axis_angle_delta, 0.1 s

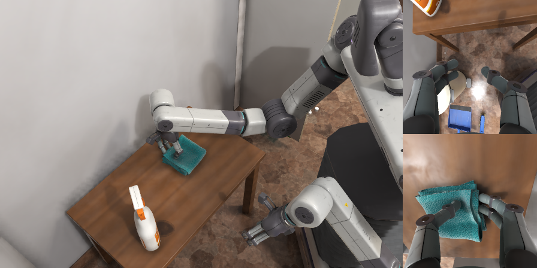R 729 -258 481, -2 8 -100, 66 -75 -7, 32, tips 0 -25 145, 12 24 147, -12 24 146. L 494 104 570, 46 -18 -87, -72 -65 -25, 42, tips 0 30 145, 12 -29 147, -12 -29 147. Camera 646 531 1567, -2 -62 -78, -100 8 -3

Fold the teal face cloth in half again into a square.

right position: 0.0 0.0 0.1; rotation: -0.75 -0.66 0.00 3.0; gripper: 3.3; thumb: 0.0 0.0 0.1; index: 0.0 0.0 0.0; middle: 0.0 0.0 0.0
left position: 0.0 0.0 0.0; gripper: 4.2; thumb: 0.0 0.0 0.0; index: 0.0 0.0 0.0; middle: 0.0 0.0 0.0
